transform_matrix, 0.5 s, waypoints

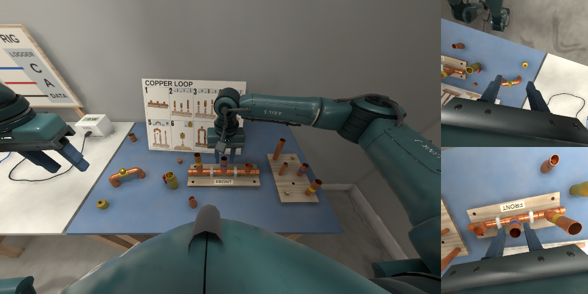R 432 -42 103, -6 2 -100, 3 100 2, 38. L 329 319 238, 1 0 -100, 0 100 0, 52. Base. Head -4 46. Camera 110 -6 501, 69 -5 -72, -7 -100 0
right matrix: -0.998 0.027 -0.057 0.432 0.025 0.999 0.024 -0.042 0.057 0.022 -0.998 0.103; gripper: 0.038
left matrix: -1.000 0.001 0.005 0.329 0.001 1.000 0.002 0.319 -0.005 0.002 -1.000 0.238; gripper: 0.052
base: 0.000 0.000 0.000
head: -0.069 0.803

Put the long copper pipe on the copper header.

right matrix: -0.999 0.027 -0.047 0.449 0.026 0.999 0.024 -0.102 0.047 0.023 -0.999 0.168; gripper: 0.048
head: -0.070 0.803
